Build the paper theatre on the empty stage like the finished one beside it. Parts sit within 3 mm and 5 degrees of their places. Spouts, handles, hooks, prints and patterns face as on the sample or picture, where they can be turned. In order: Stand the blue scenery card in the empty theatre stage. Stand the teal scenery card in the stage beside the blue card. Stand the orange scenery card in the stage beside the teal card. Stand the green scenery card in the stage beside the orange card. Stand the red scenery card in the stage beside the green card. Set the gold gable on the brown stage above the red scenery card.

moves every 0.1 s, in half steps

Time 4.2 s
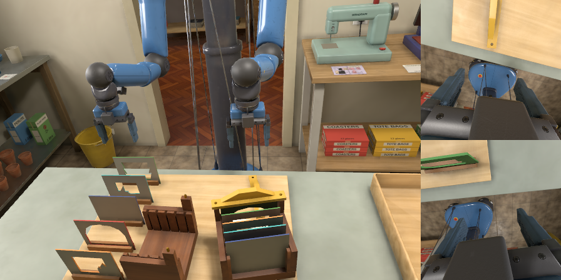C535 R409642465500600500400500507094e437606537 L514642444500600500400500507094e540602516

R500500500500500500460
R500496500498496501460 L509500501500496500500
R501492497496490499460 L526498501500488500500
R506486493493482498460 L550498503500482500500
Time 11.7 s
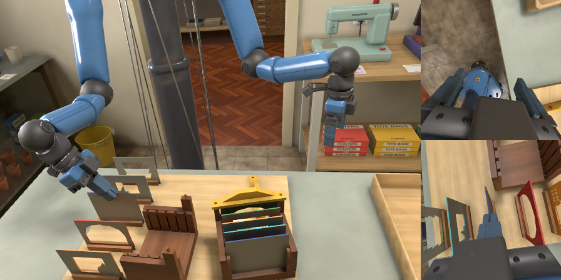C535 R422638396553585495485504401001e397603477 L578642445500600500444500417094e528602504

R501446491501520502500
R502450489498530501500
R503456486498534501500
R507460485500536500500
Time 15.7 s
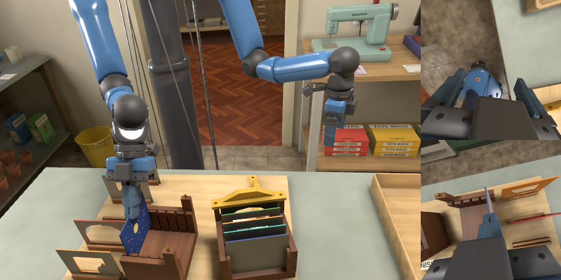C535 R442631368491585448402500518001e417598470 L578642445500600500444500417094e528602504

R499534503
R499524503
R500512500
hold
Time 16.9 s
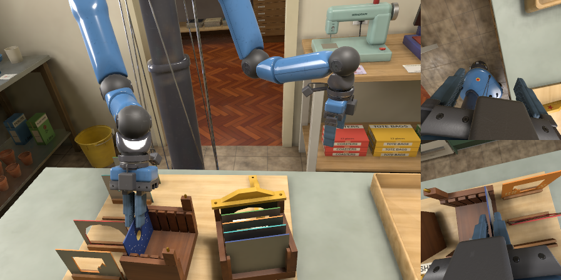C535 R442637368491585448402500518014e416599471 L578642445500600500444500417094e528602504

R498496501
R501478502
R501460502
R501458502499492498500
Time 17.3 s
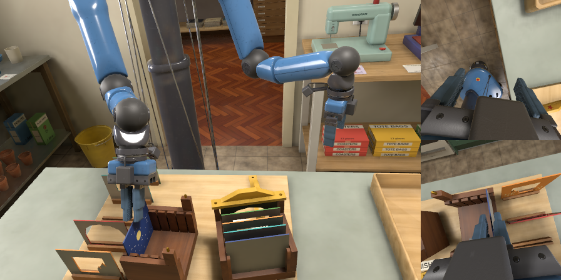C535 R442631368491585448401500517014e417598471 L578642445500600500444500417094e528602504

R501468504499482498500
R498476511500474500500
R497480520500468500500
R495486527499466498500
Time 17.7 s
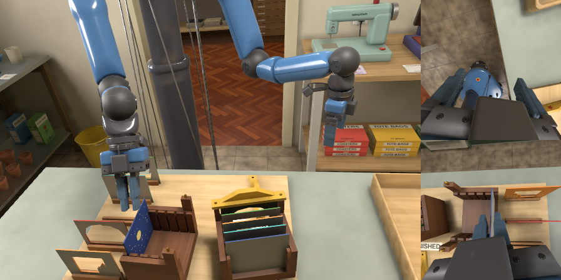C535 R442626371503585447400501496014e414600473 L578642445500600500444500417094e528602504

R492490535499464498500
R490494538500464500500
R491498539502464499500
R490500542501464497500
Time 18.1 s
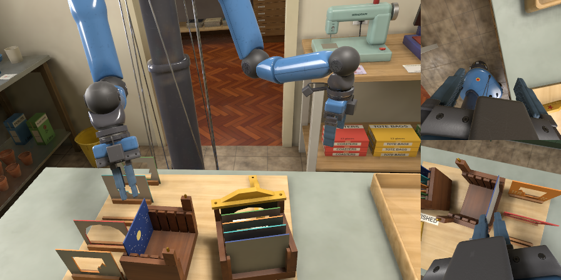C535 R439625380518585451405502468014e409603480 L578642445500600500444500417094e528602504

R488502543499466498500
R489504545500466500500
R489506546502464499500
R487506545502464499500
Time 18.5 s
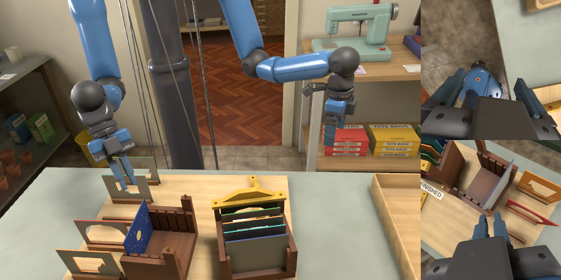C535 R437626390531585457417502444014e405606487 L578642445500600500444500417094e528602504

R487506545500464500500
R487508547500464500500
R487510547502464499500
R489508545502464499500
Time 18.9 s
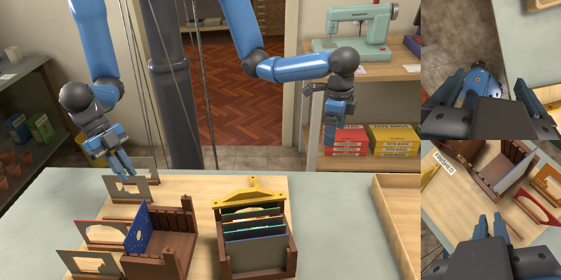C535 R434628400542585468436503423014e402607493 L578642445500600500444500417094e528602504

R489508545502464499500
R488510543502464499500
R488512543502466499500
R489512540502466499500
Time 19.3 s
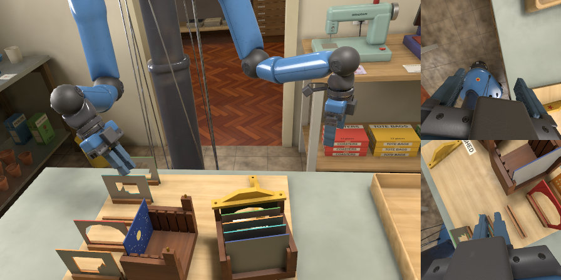C535 R432630410549585481459504409014e401608496 L578642445500600500444500417094e528602504

R490512536502464499500
R491512529502468499500
R494510519500474500500
R498508511500478500500
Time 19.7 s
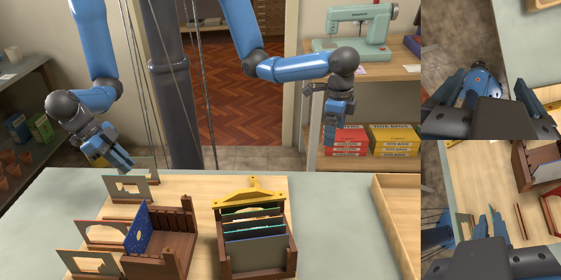C535 R430632415553585493480504402014e400608496 L578642445500600500444500417094e528602504

R498506505502484499500
R499502503502492499500
hold
hold
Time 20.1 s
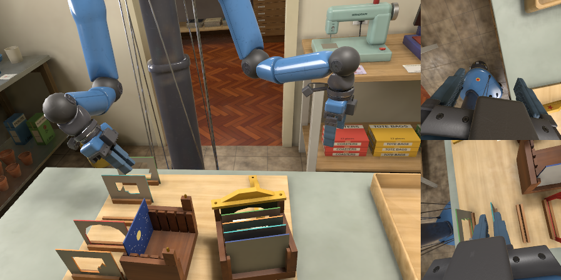C535 R430633416553585497486505401014e400607494 L578642445500600500444500417094e528602504

R500512500498500501500
R499526498496500501500
R499532498
R498532501
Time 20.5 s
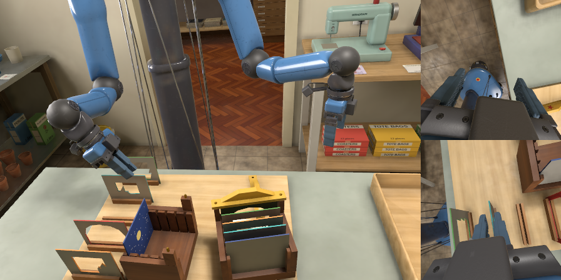C535 R430639416553585496486504401014e400608496 L578642445500600500444500417094e528602504

R498528501
R500520500
R500510500
hold
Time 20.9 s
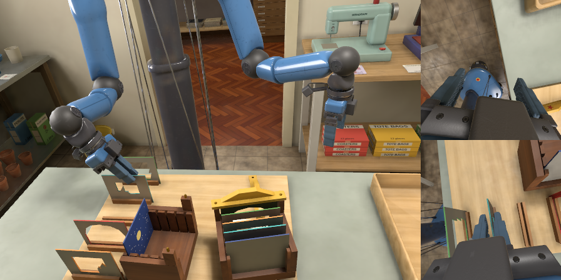C535 R430642416553585495486503401014e400608497 L578642445500600500444500417094e528602504

hold
hold
R500500500500500500486
hold
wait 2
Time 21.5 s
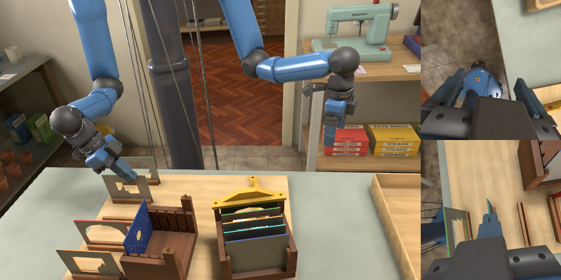C535 R430642416553585495486503401001e400608497 L578642445500600500444500417094e528602504

R500488500
R500472500
R502454495500506500500
R509442488500516500500
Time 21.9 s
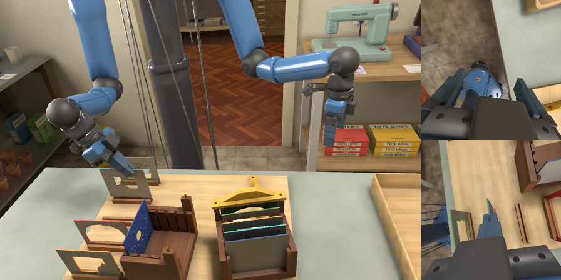C535 R430635415553585493482503402001e400608496 L578642445500600500444500417094e528602504

R515442484500524500500
R522450477500532500500
R526456471499536498500
R527460469499538498500
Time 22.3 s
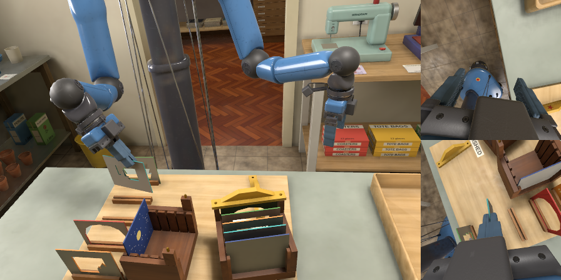C535 R435624409550585480459503409001e401607494 L578642445500600500444500417094e528602504

R528460466500538500500
R531460463500538500500
R532462459499538498500
R530466455499538498500
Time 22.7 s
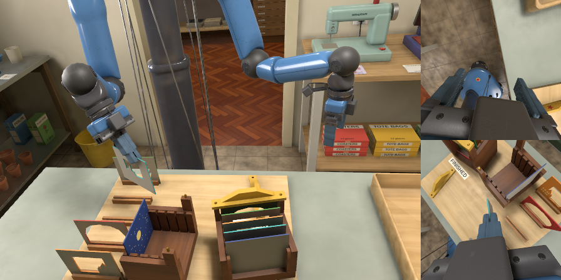C535 R442616401542584467434503425001e404606489 L578642445500600500444500417094e528602504

R530470453499538498500
R530474453500538500500
R527480452500538500500
R523484451500538500500
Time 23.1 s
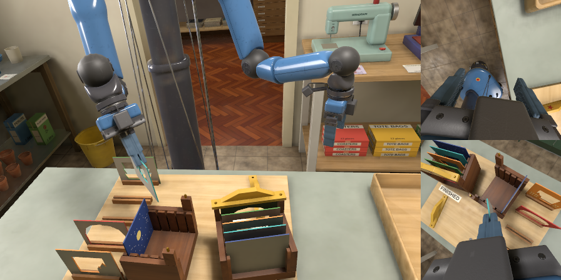C535 R448611390531585456415504447001e409604481 L578642445500600500444500417094e528602504

R519488448500538500500
R516490445500538500500
R512494445500538500500
R505496445500538500500
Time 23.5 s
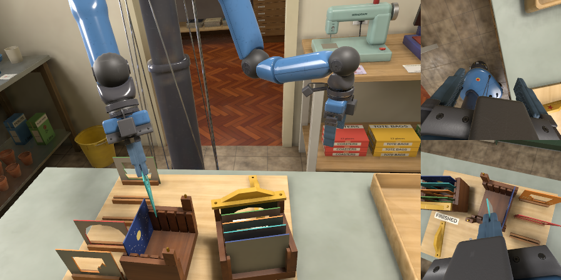C535 R451609377517585450403504474001e415600473 L578642445500600500444500417094e528602504

R499498445499538503500
R492500448499538503500
R487502454499536503500
R485502459499534504500
